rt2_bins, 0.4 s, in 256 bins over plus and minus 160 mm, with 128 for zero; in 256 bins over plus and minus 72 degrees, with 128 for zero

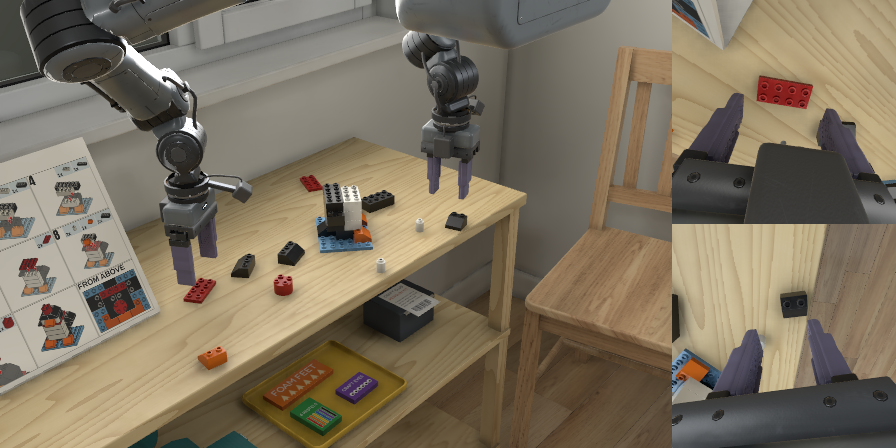R 195 -155 81, 0 0 -100, -96 -29 0, 46. L 360 299 56, 0 0 -100, 49 -87 0, 78. Base. Camera -604 938 719, 63 -62 -47, -72 -70 -3

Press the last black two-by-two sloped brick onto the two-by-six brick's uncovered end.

0 119 121 111 128 128 123 129 128 128 128 128 128 128 42 128 128 128
